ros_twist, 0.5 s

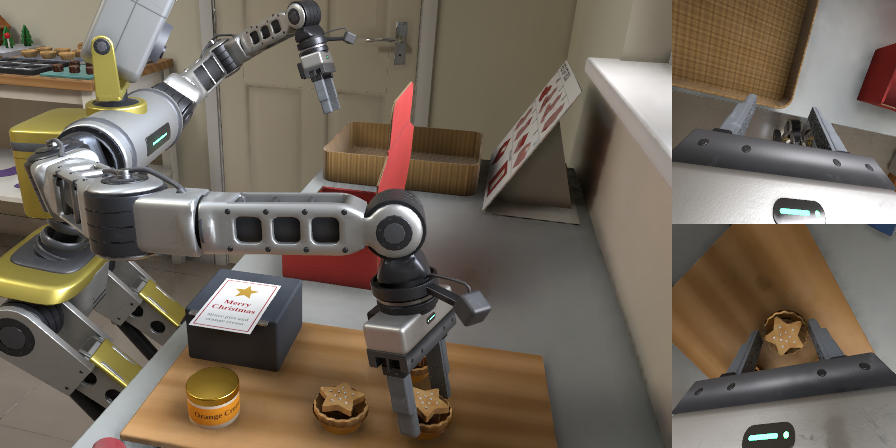R 573 -501 36, 22 -13 -97, -50 -86 0, 65. L 394 336 170, 33 -17 -93, -13 -98 14, 73. Base. Camera 508 -1034 480, -6 91 -40, 100 8 2

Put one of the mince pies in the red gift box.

right_twist: {linear: {x: 0.001, y: 0.000, z: -0.014}, angular: {x: 0.00, y: 0.00, z: 0.00}}
right_gripper: {position: 0.062}
left_twist: {linear: {x: 0.000, y: 0.000, z: 0.000}, angular: {x: 0.00, y: 0.00, z: 0.00}}
left_gripper: {position: 0.073}
cmd_vel: {linear: {x: 0.000, y: 0.000}, angular: {z: 0.000}}
